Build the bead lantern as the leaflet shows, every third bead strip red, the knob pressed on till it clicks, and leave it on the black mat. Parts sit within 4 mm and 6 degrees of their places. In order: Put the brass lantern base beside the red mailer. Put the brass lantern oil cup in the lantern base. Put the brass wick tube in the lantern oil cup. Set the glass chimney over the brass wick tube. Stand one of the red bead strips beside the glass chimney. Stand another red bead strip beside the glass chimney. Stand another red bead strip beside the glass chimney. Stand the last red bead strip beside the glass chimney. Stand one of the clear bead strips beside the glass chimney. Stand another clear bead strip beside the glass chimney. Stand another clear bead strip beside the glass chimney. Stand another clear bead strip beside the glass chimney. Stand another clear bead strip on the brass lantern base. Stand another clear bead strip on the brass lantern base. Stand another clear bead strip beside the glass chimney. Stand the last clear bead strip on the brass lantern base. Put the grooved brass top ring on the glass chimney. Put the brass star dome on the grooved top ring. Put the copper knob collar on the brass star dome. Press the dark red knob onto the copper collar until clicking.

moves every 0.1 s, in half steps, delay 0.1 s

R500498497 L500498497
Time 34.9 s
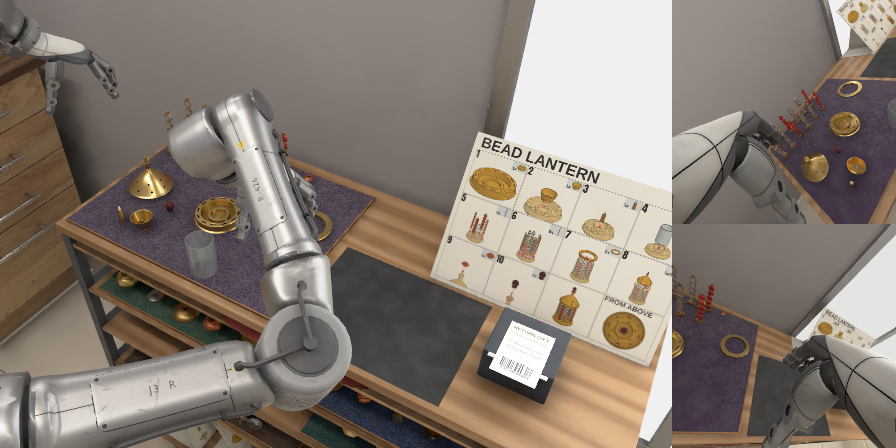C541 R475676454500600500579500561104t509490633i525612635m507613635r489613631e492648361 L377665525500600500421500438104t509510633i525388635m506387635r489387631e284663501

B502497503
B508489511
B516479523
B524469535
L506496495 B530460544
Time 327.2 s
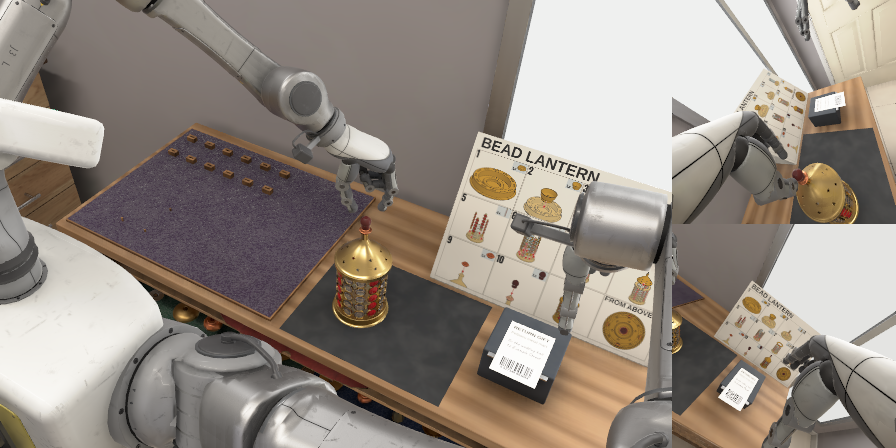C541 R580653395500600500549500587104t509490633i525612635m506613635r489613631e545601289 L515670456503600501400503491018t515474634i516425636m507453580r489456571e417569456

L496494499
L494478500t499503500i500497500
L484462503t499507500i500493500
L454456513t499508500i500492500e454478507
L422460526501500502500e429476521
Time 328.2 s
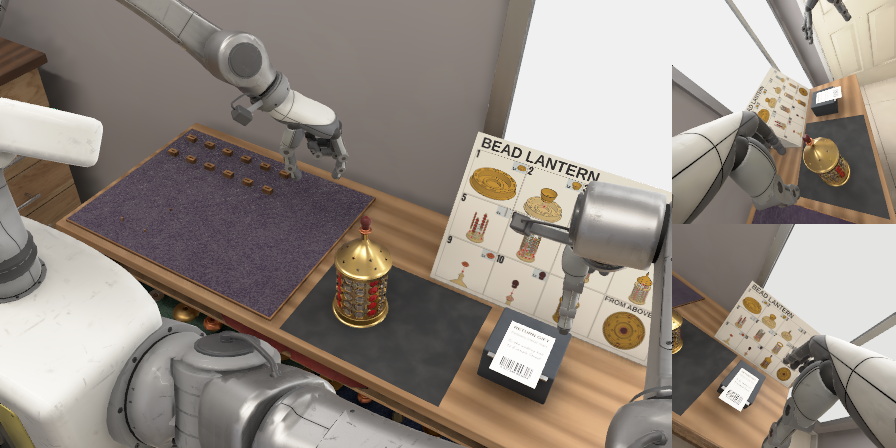C541 R580653395500600500549500587104t509490633i525612635m506613635r489613631e545600289 L491660465503600501400503491031t513482634i516417636m507453580r489456571e392562461

L396490536
L415492530499500503500
L438494523
L468496511
L488498502
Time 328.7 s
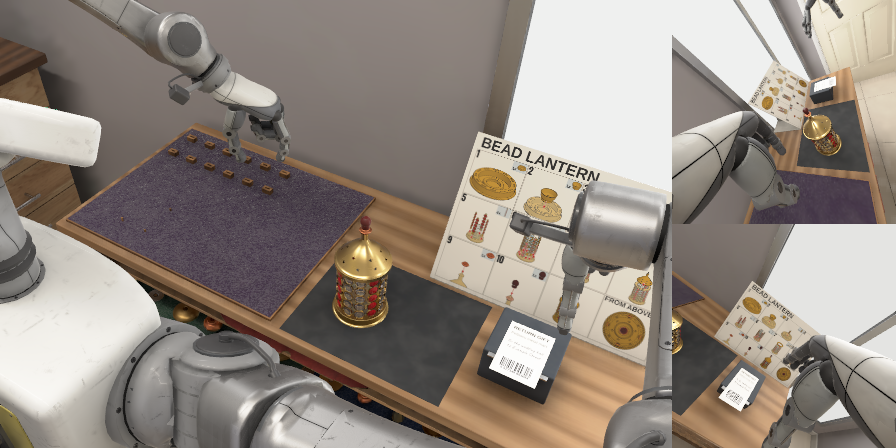C541 R579653395500600500549500587104t509490633i525612635m506613635r489613631e545600289 L469658474501600500400501491031t513482634i516417636m507453580r489456571e370562464

L497498499499500503500
hold
hold
hold
hold
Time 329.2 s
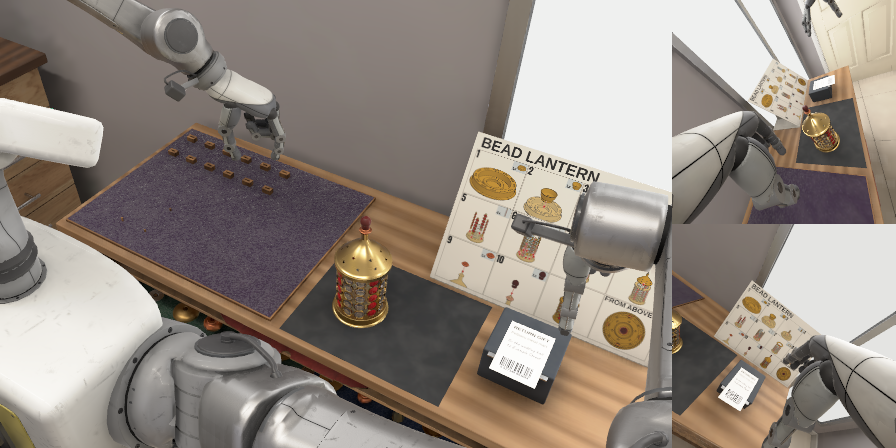C541 R580653395500600500549500587104t509490633i525612635m506613635r489613631e545600289 L468658474500600500400500491031t513482634i516417636m507453580r489456571e369562464

hold
hold
hold
hold
hold
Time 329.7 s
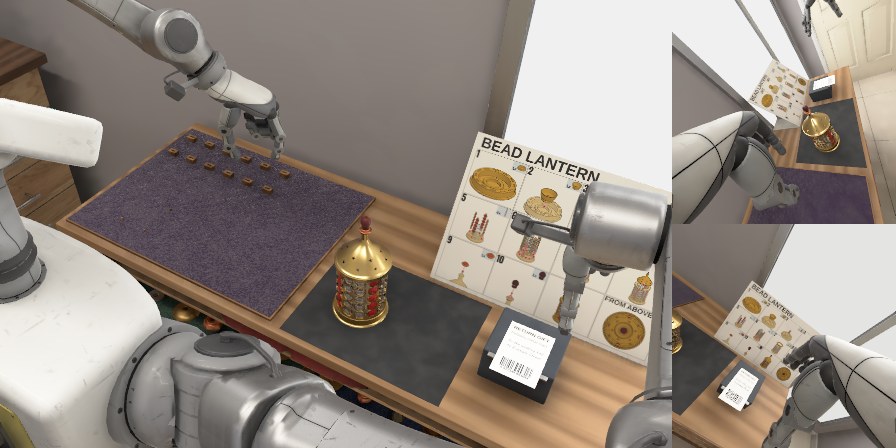C541 R580653395500600500549500587104t509490633i525612635m506613635r489613631e545600289 L468658474500600500400500491031t513482634i516417636m507453580r489456571e369562464

hold
hold
hold
hold
hold
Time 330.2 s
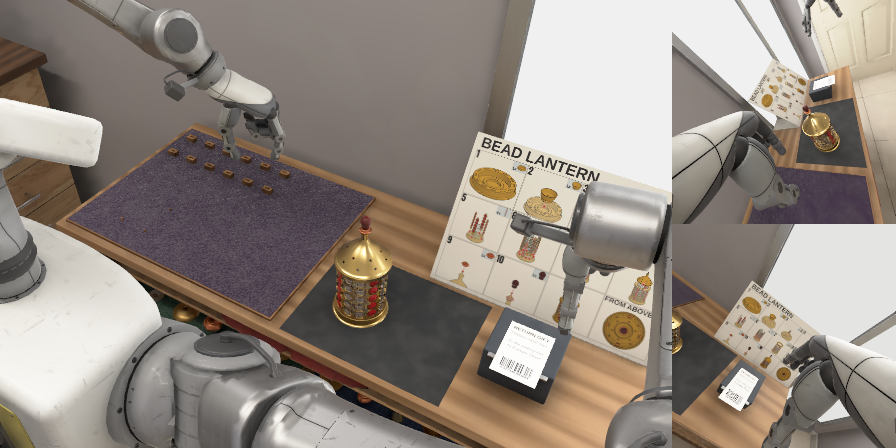C541 R580653395500600500549500587104t509490633i525612635m506613635r489613631e545600289 L468658474500600500400500491031t513482634i516417636m507453580r489456571e369562464

done
